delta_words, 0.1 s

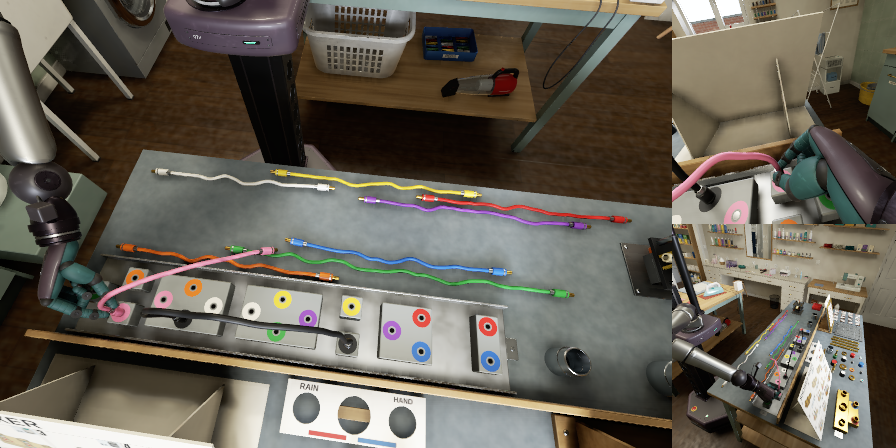R -413 570 92, 59 71 -38, -54 -1 -84, 0, tips 16 37 124, 17 56 125, 6 44 64, -10 41 57, -21 41 52. Base. Camera 1506, 1 91 42, 100 -1 0

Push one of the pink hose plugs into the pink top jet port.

R right 1 down 18 away 2 tipaway 1t502525489i504476489m500501499r499502500l500500500 B500500500
